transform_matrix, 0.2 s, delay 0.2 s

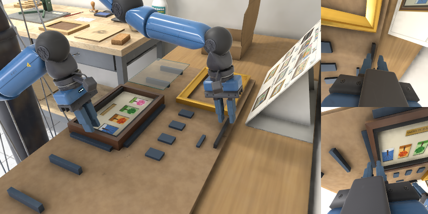R 443 -139 80, 27 6 -96, 0 100 6, 14. L 752 89 59, 24 -5 -97, 97 0 24, 22. Base. Camera 886 -563 515, -40 74 -55, 88 47 -2
right matrix: -0.963 0.003 0.269 0.443 0.020 0.998 0.061 -0.139 -0.268 0.064 -0.961 0.080; gripper: 0.014
left matrix: 0.012 0.970 0.243 0.752 0.999 -0.001 -0.046 0.089 -0.044 0.243 -0.969 0.059; gripper: 0.022
base: 0.000 0.000 0.000

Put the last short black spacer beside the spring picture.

right matrix: -0.963 0.003 0.269 0.444 0.020 0.998 0.061 -0.139 -0.268 0.064 -0.961 0.080
left matrix: 0.013 0.968 0.252 0.748 0.999 0.000 -0.052 0.088 -0.050 0.253 -0.966 0.043
